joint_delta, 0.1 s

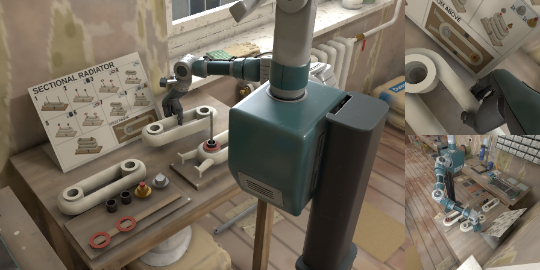R joints 61 45 -67 62 73 -65 19, 628 -294 40, -37 14 -92, 93 -2 -37, 22, tips 17 25 124, 21 64 127, 4 59 125, -12 53 117, -28 70 109. Torso joints 731. Base. Camera -272 679 941, 50 -63 -59, -79 -62 -1

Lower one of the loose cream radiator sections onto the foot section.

R530549506576524440517485t493535486i500484495m501486493r501488493l500500499 T501 B500500500
